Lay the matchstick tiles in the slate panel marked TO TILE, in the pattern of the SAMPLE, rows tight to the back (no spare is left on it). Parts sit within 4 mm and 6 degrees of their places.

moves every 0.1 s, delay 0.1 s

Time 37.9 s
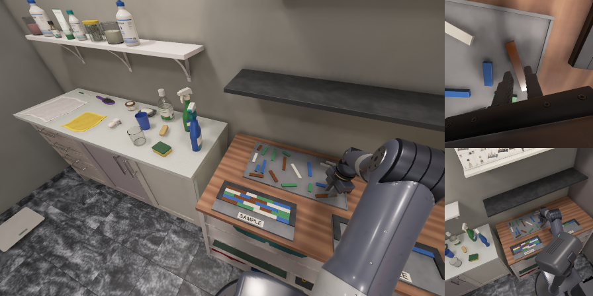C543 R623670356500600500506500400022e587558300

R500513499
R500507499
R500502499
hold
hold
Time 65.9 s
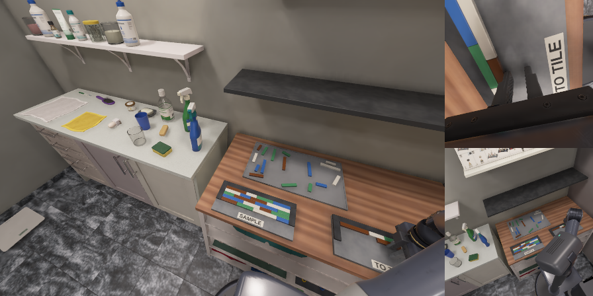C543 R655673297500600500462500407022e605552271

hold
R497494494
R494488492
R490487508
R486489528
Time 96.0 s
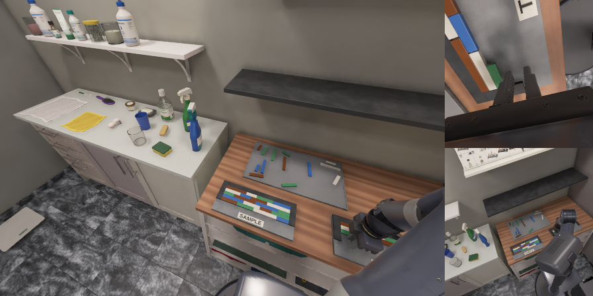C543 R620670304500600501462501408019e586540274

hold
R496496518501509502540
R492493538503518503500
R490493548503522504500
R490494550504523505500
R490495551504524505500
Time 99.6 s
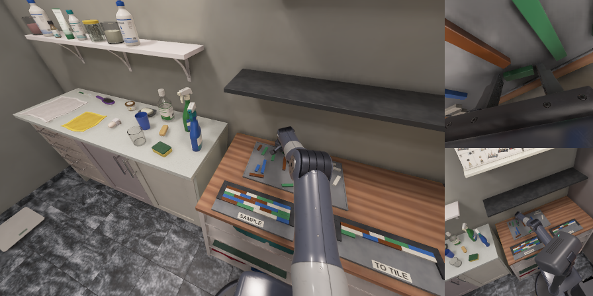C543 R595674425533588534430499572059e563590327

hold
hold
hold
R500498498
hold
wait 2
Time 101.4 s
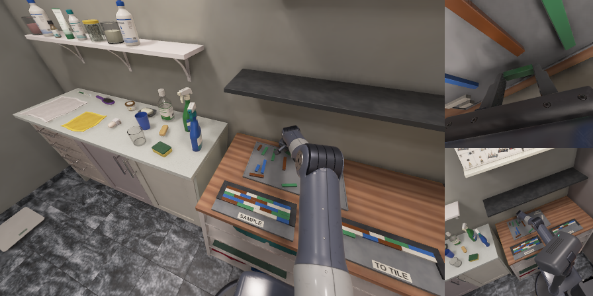C543 R599668418532588534429499570048e565579323

R528495453500497500500
R528495453500497500500
R528496453499496500500
R528496454499496500500
R529497453500496500500
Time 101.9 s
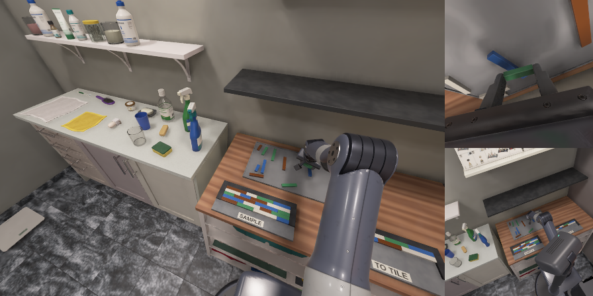C543 R614666393530588537424499565048e574562309

R529497453500496500500
R528497453500496500500
R528497453500496500500
R528498453499496500500
R528499454499496500500
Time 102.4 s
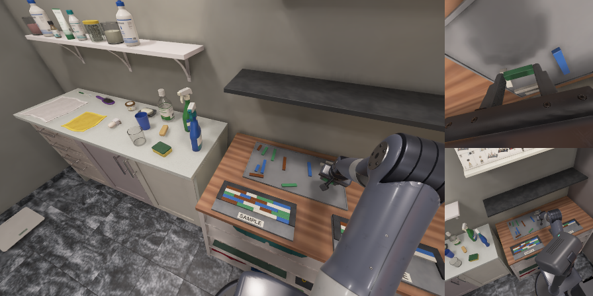C543 R630665368527588539419499559048e583552296

R528499454500496500500
R528500453500496499500
R528500453500496499500
R528500454499496500500
R529500453499496500500
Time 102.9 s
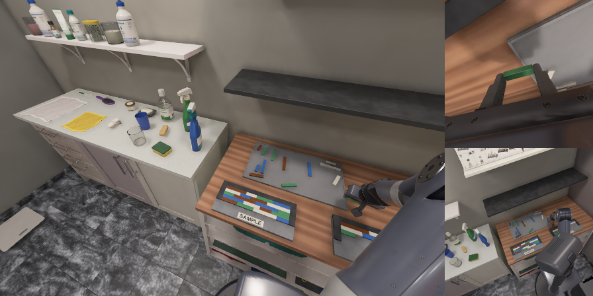C543 R645665344525588541415499553048e592548282

R528501453500496500500
R527501454500496500500
R528502453500495499500
R528502454499495499500
R528502454499496500500
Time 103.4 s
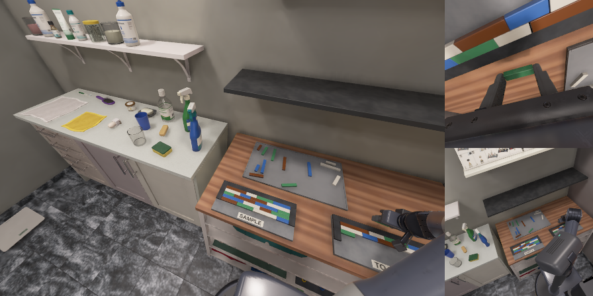C543 R661665319522588542411499546048e601548269

R527503455500496500500
R527504455500496500500
R526504457500497499500
R522504463499497499500
R512502479
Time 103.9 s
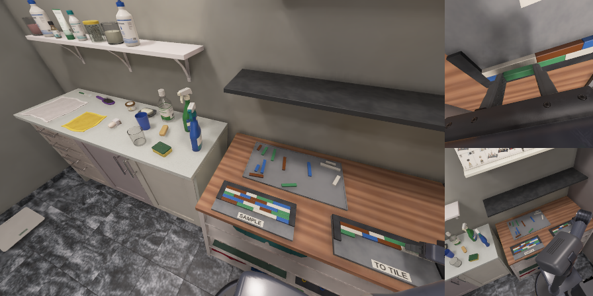C543 R676667295519588544408500540048e610552256

R503501493
R500499500500500500500
hold
hold
hold
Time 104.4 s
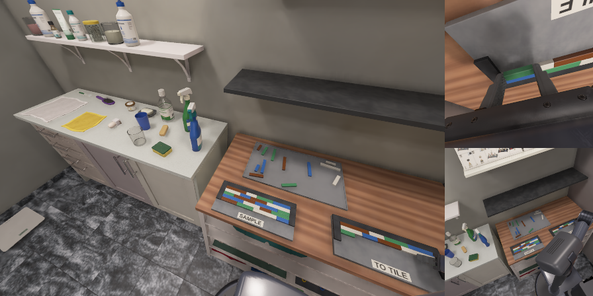C543 R679668289518588544407500538048e613554254

hold
R499500501
R498500501
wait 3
R500504500
R500508501
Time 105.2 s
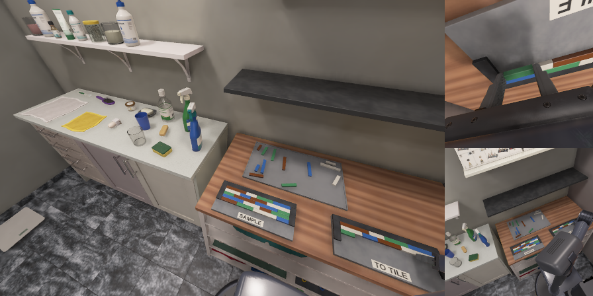C543 R679668290518588544407500538048e613554254

R500508501
R500507501
R500503501
R500500502
R500500502
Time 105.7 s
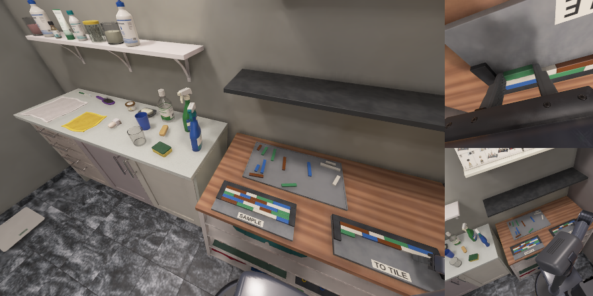C543 R679672290518588544407500538048e615556254

hold
hold
R499500500501501500510
R499500500501501500504
R500499500500500500500
R500499500
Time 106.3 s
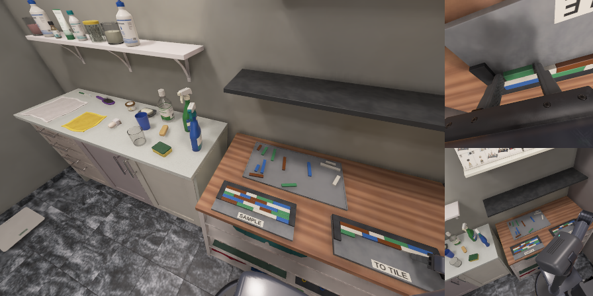C543 R679672291518588544408500538052e615556254

R499499500499502497500
R498497499496505491500
R499495498495506489500
R499496498496505491500
R503498497498503494500
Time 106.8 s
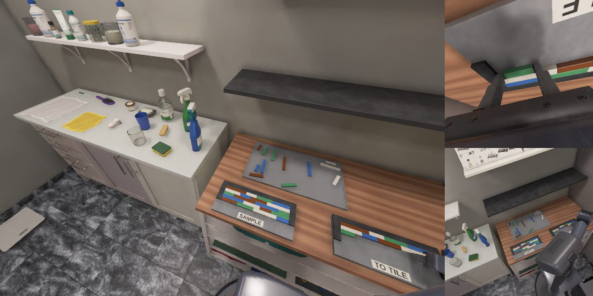C543 R679671290529588539410511543052e611553256

R508499496
R510500496
R506500497
R501496498
R499490499
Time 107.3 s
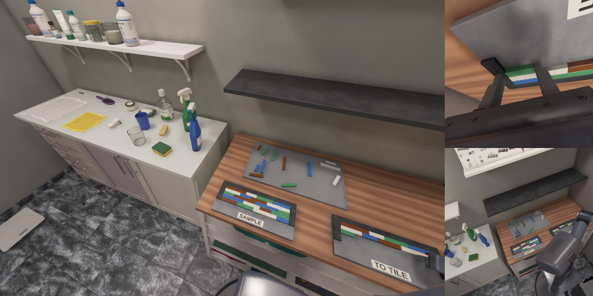C543 R683671289535587536412516545053e611553256

R498489500
R498494500
R499498500
hold
hold
R490497517498499502473
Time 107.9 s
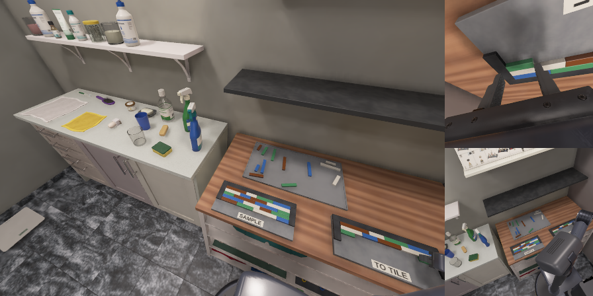C543 R682667288535587536412516545052e610551255

R480496534497499503500
R474495543496499503500
R473496545496498504500
R473496546496498504500
R473497546496498504500
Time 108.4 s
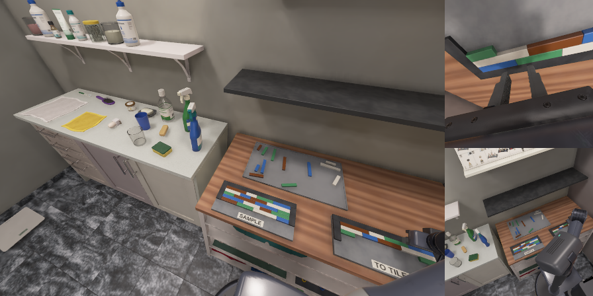C543 R672666305529590532411514542026e604549265

R472498547496498504500
R472499546497499504500
R472498547497499504500
R472498547496498504500
R473499546496498504500
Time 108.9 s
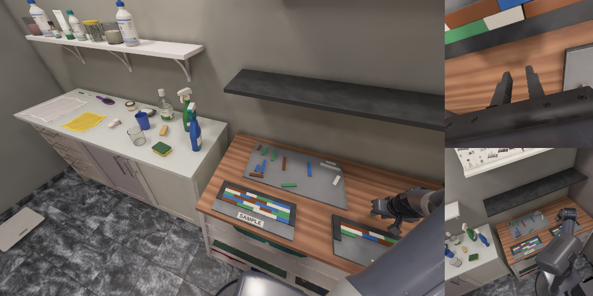C543 R657665331522594526408510539025e597550279

R472500546496498504500
R472500546496498504500
R473500545497498504500
R473500545497498504500
R473501546496498504500
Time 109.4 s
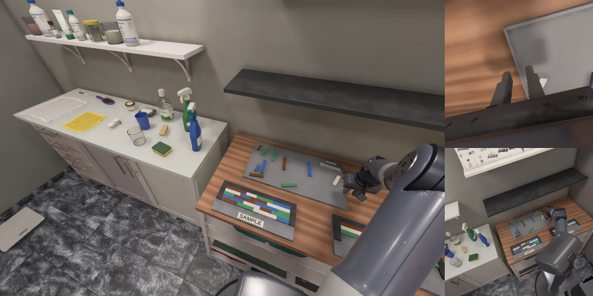C543 R642665356514597519406506535025e592556294

R473501546496498504500
R473501545496498504500
R473502545496498504500
R473503546497498504500
R475503542497499503500
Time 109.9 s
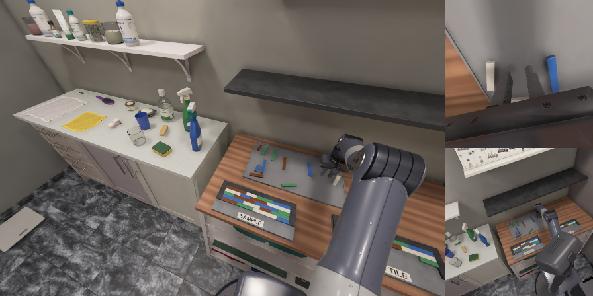C543 R628666381506599511405502531025e587570309

R479503534497499503500
R487502521
R496500507
hold
hold
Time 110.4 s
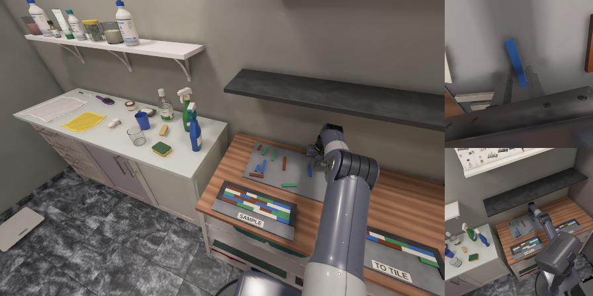C543 R619668396502600506404500529025e584584319

hold
hold
R501499498
hold
R501499498
hold
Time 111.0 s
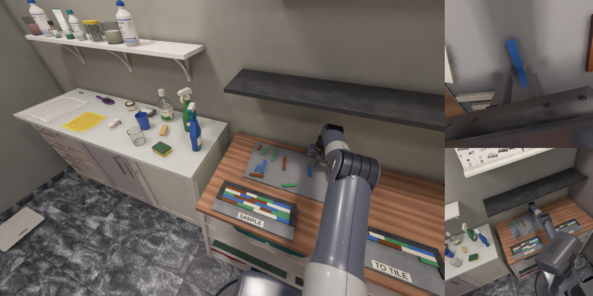C543 R619667396502600507404499529025e584584319

hold
hold
R499507499
R499515499
R499517499
R500513499
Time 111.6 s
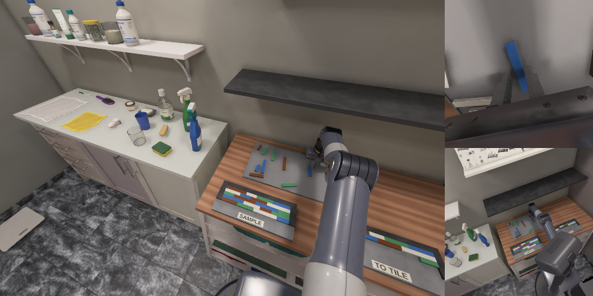C543 R619672396501600507404499529025e585585319

R500507499
hold
hold
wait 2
R500499499500499500475
hold
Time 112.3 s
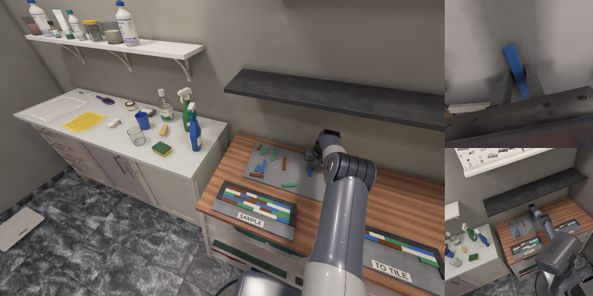C543 R619675396502600507404499529024e585587320

hold
hold
R500498499
R500491499
R501484496500499500500
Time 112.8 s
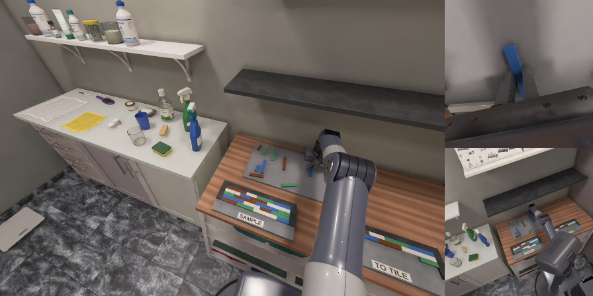C543 R619674396501600507404499528015e585587320

R507483481500493500500
R514487465500487500500
R519490456500483500500
R521491451500480500500
R520492450500480500500
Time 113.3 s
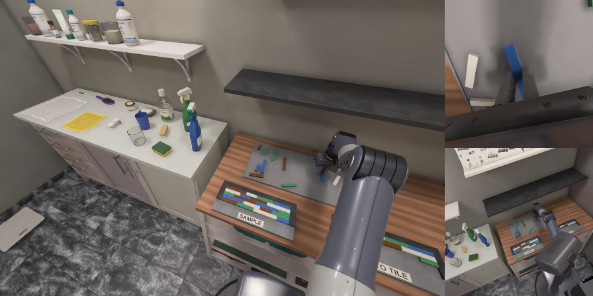C543 R625667381500600507400500507015e587574312

R520494450500480500500
R521495449500479500500
R521496450499479500500
R521496450499480500500
R521497449500480500500
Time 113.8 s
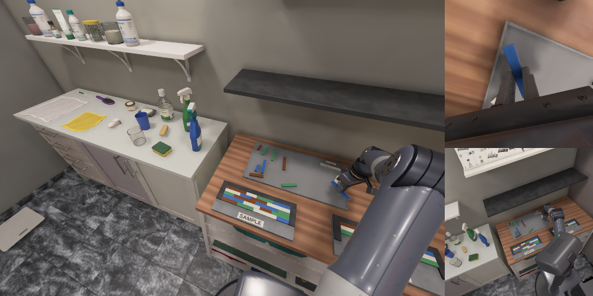C543 R637665354498600507405500470015e593560297

R521498449500479500500
R521499451500479500500
R520500451499480500500
R521501449499480499500
R520503450500479499500
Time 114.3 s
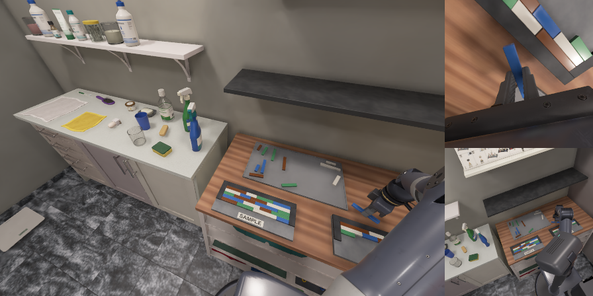C543 R648665328495600506423500436015e599554284

R521503450500479500500
R521504450500480500500
R520505451500480500500
R518507456500481500500
R515507462499484499500
